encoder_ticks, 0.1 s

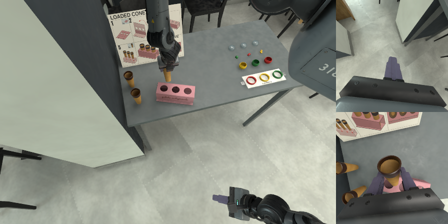R joints 0 100 -77 121 -33 -34 52, 31 -559 169, -23 -31 -92, -81 59 0, 47. L joints 36 34 -89 100 -19 -34 -126, 361 -8 107, 28 -50 -82, -87 -50 0, 0. Torso joints 686. Base. Camera 454 -177 833, -32 -28 -91, -65 76 -1
2054,3191,1171,3419,1674,1656,2637,47,2459,2436,1035,3191,1832,1661,614,0,686,0,0,2048

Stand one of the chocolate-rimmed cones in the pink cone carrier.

2041,3186,1170,3441,1706,1594,2545,46,2459,2435,1035,3191,1832,1661,614,0,686,0,0,2048
